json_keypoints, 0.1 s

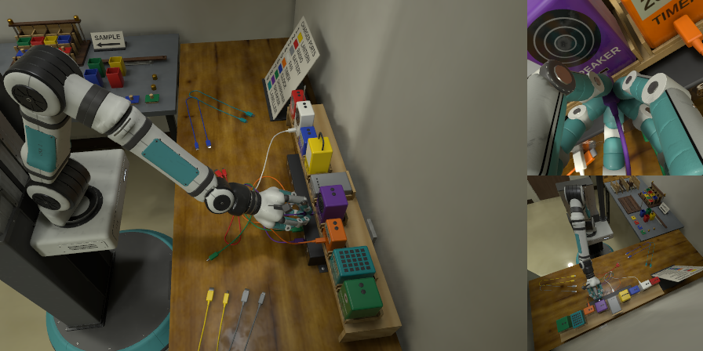R 684 -123 110, 87 0 -50, -50 -1 -87, 8, tips 0 -18 144, 11 -4 146, 6 7 145, -6 6 145, -12 -4 147. Base. Camera 507 -609 906, 9 62 -78, 99 -13 1
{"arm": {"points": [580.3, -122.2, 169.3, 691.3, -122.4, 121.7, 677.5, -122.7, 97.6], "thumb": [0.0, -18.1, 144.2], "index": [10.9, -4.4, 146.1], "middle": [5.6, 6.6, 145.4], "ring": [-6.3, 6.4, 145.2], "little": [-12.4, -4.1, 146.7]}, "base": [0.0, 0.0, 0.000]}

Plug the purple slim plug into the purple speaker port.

{"arm": {"points": [586.8, -123.8, 164.8, 695.8, -122.3, 113.7, 685.8, -122.7, 96.3], "thumb": [0.0, -14.5, 142.4], "index": [-1.0, 0.0, 139.1], "middle": [-1.3, -2.0, 139.1], "ring": [0.8, -0.8, 139.4], "little": [1.0, 0.9, 138.7]}, "base": [-0.1, 0.0, 0.000]}
